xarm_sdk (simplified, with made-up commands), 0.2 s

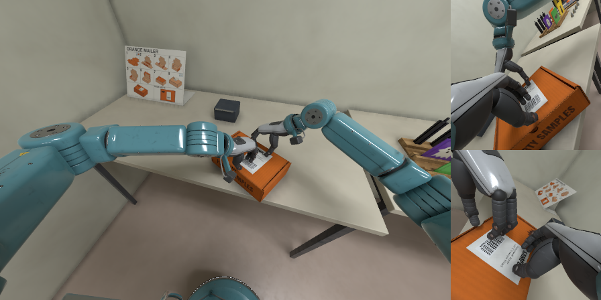R 574 -94 93, -10 13 -99, 66 75 3, 40, tips 16 21 125, 21 73 125, 4 77 125. L 495 -32 107, 13 -13 -98, -69 70 -18, 29, tips 15 -25 125, 21 -69 125, 4 -69 125. Base. Head 5 47. Camera 178 7 501, 68 6 -73, 9 -100 0
right.set_servo_cartesian([573.8, -93.5, 93.2, 178.4, -9.1, 139.2])
right.set_gripper_position(352)
right.move_thumb(15.7, 20.6, 124.8)
right.move_index(21.4, 73.5, 125.0)
right.move_middle(4.2, 77.3, 125.1)
left.set_servo_cartesian([495.3, -31.6, 106.6, -169.7, 0.0, -135.2])
left.set_gripper_position(260)
left.move_thumb(15.1, -24.6, 124.8)
left.move_index(21.0, -69.1, 125.2)
left.move_middle(4.1, -68.8, 125.1)
base.move(0.0, 0.0, 0.0)
head.move(4.9, 46.9)

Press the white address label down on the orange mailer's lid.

right.set_servo_cartesian([572.1, -94.8, 75.0, 180.1, -10.0, 139.1])
right.set_gripper_position(461)
right.move_thumb(16.1, 16.9, 125.4)
right.move_index(21.3, 73.6, 124.9)
right.move_middle(2.2, 93.3, 129.2)
left.set_servo_cartesian([495.8, -30.3, 105.2, -169.9, -0.1, -135.2])
left.set_gripper_position(257)
left.move_thumb(15.3, -24.6, 124.9)
left.move_index(21.0, -69.0, 125.3)
left.move_middle(4.2, -69.0, 125.2)
base.move(0.1, 0.0, 0.0)
